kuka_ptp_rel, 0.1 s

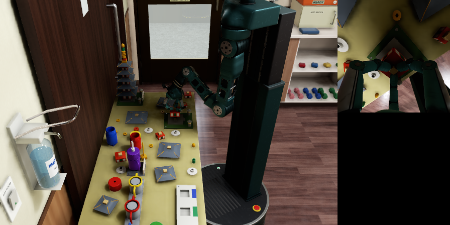R joints 72 -3 125 34 -97 134, 228 -264 800, 1 0 -100, -97 25 -1, 17, tips 0 -16 136, 14 8 136, -16 9 136. Torso joints 625. Base. Camera 951 1019 1808, -39 -72 -57, -88 48 -1

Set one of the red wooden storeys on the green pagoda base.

PTP_REL {A1 0.05, A2 -0.18, A3 0.06, A4 0.02, A5 0.10, A6 -0.12}
GRIP(2.3)
